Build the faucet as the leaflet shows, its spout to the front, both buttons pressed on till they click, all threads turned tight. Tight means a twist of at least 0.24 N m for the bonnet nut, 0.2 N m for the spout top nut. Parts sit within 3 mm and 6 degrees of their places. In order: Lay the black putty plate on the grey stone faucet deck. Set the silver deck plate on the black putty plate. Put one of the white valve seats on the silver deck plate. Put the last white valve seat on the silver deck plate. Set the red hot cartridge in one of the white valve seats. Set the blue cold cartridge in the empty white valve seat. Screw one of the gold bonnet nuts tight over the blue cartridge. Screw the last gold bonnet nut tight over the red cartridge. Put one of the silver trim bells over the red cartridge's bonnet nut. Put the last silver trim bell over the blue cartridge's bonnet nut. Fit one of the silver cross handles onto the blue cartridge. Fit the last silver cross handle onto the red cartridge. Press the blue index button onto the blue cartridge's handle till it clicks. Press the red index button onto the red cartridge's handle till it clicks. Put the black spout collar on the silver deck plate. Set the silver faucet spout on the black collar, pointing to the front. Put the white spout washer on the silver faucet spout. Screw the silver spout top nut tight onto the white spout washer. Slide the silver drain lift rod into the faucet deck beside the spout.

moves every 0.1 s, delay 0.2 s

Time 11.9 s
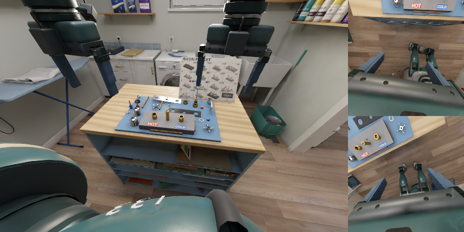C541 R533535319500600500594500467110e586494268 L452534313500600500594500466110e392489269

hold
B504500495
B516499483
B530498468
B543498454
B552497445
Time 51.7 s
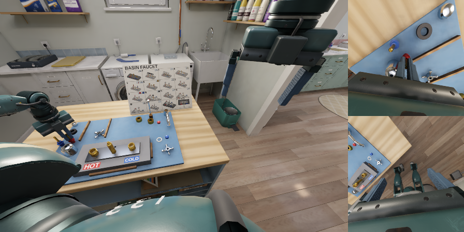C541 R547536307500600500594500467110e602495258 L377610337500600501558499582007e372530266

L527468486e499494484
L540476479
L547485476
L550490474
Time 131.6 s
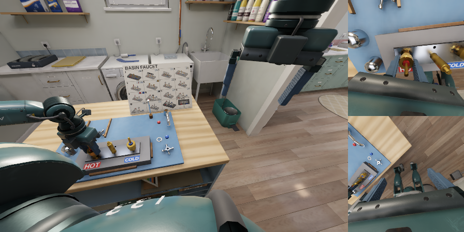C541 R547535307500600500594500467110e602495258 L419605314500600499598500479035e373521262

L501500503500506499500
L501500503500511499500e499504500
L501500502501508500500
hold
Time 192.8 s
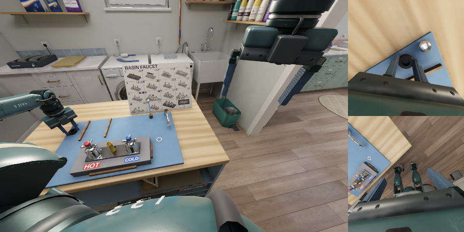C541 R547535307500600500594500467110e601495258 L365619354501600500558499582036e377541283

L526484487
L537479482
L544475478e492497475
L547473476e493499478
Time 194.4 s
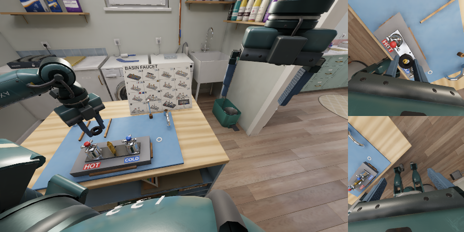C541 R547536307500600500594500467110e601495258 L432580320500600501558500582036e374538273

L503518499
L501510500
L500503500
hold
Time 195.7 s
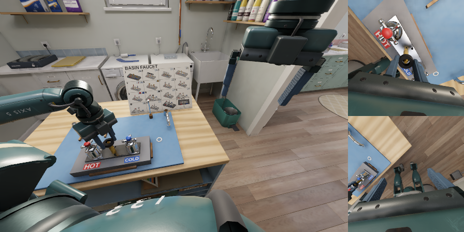C541 R547536307500600500594500467110e602495258 L437595317500600500558500582036e374538276

L500526500
L500521500
L500513500
hold
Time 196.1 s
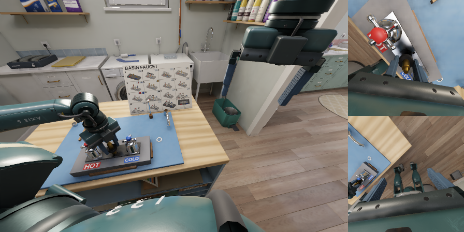C541 R547536307500600500594500467110e602495258 L438605317501600500558500582036e375539277

L500501500
hold
hold
L500500500500500500510
hold
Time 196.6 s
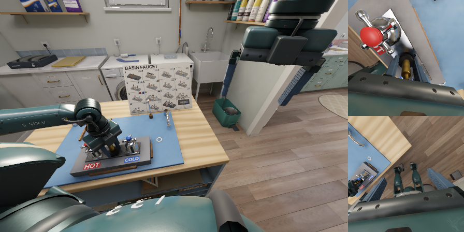C541 R547536307500600500594500467110e602495258 L438608317501600500558500582036e375539277

hold
hold
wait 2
L500493500
L500485500
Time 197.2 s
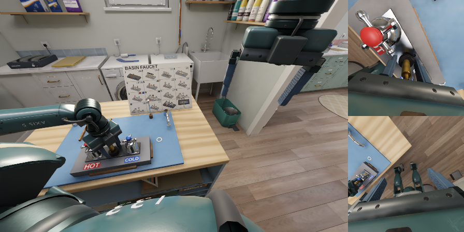C541 R547536307500600500594500467110e602495258 L438608317501600500558500582046e375539277

L501472501
L502461502
L507461509500503500500
L513468518500506501500
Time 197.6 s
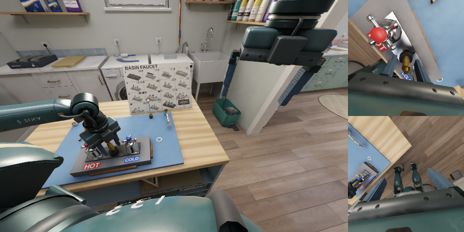C541 R547536307500600500594500467110e602495258 L438601317501600500558500582046e375539276

L522482530500510501500
Re500500499 L529497540501513501500e525502547
L532505546501514501500
L532507546502514501500
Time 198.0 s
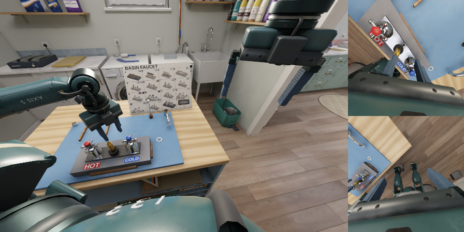C541 R547536307500600500594500467110e602495258 L443588325500600500565500576046e379539287

L534509546502515501500
L534509547502515501500
L534509547502515501500
L533509547502515500500
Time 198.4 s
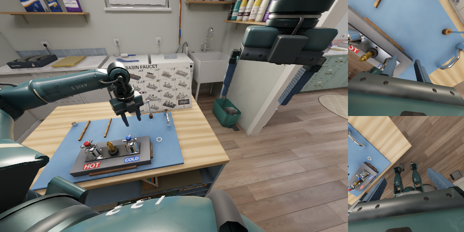C541 R547535307500600500594500467110e601495258 L458590345499600502580500560046e393540307

L533509547502515500500e542500526
L533509547502514500500
L533508547502514500500
L531509545502514501500
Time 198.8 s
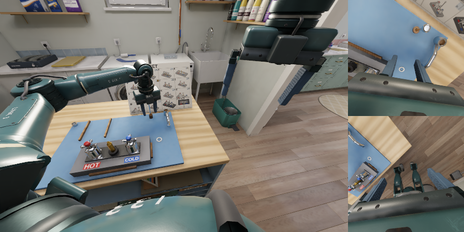C541 R547535307500600500594500467110e601495258 L473594365499600504592500540046e412542320

L526511538502512501500
L519512528502509500500
L510513517502506500500
L503514508
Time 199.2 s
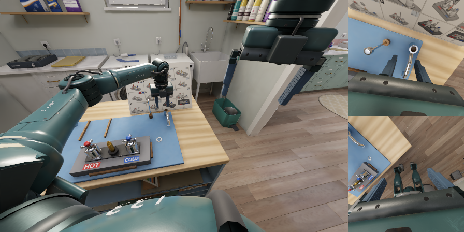C541 R547535307500600500594500467110e601495257 L487597384499600506598500521046e434543328

L500509502
L500503500
hold
hold
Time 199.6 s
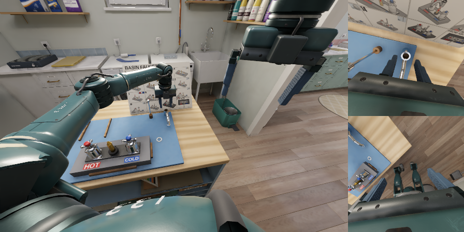C541 R547535307500600500594500467110e601495258 L490602388499600507599500516046e440545328

hold
L500508501
L499516501
L499522501
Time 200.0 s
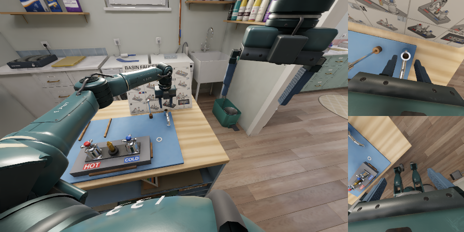C541 R547535307500600500594500467110e601495258 L490603388499600508599500516046e440545328

L499524502
L500522502
L500517502
L500509501
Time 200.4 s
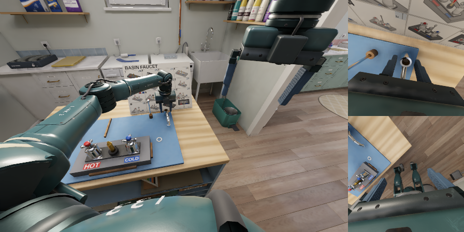C541 R547535307500600500594500467110e601495258 L490613389499600507599500516046e441549328

L500503500
hold
L500500500500500500473
hold
hold
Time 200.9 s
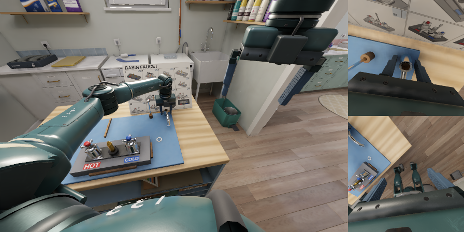C541 R547535307500600500594500467110e601495258 L490616389499600508599500516046e442551328

hold
hold
hold
hold
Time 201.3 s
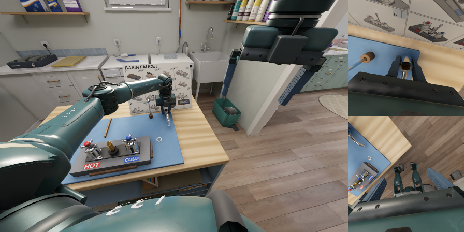C541 R547535307500600500594500467110e601495258 L490616389499600508599500516030e443551328

hold
L500492500
L500483500
L500469499
L498458497
L492451489
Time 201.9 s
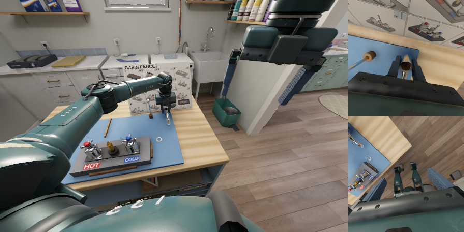C541 R547535307500600500594500467110e601495257 L490613389499600508599500516030e442549328

L485451479499500499500
L476463467498500499500
L470476458
L467486453497499500500
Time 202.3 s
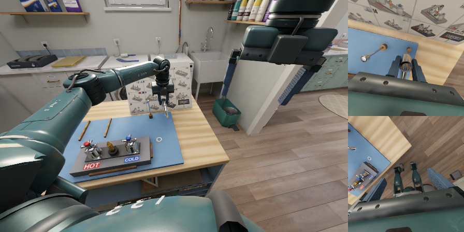C541 R547535307500600500594500467110e601495258 L486593385500600508599499516030e433541327

L466490451
L466493451497499500500
L466493451
L466493452497500500500
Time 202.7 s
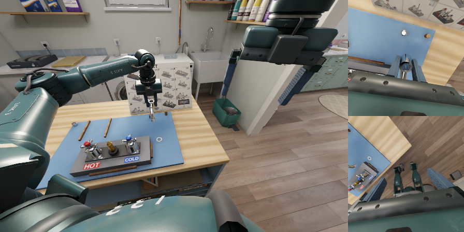C541 R547535307500600500594500467110e601495258 L472585365500600506599499516030e411539319

L465492451497500500500
L465492450497499500500
L466492451
L467493453497499500500
